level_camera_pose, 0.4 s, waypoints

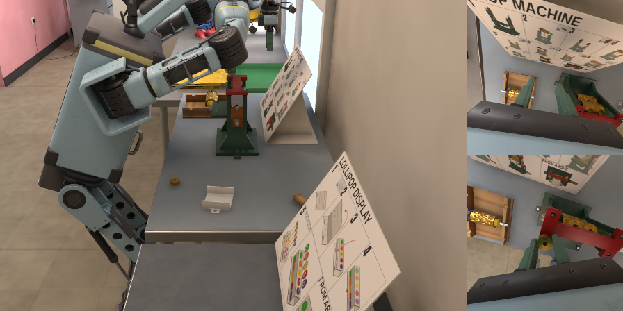R -13 506 1698, 0 100 1, 49 1 -87, 29. L 135 461 1838, 0 100 0, 0 0 -100, 42. Base. Camera 762, 0 45 89, 100 0 0
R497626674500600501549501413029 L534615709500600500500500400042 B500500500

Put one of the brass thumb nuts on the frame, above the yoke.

R497628674500600501549501413019
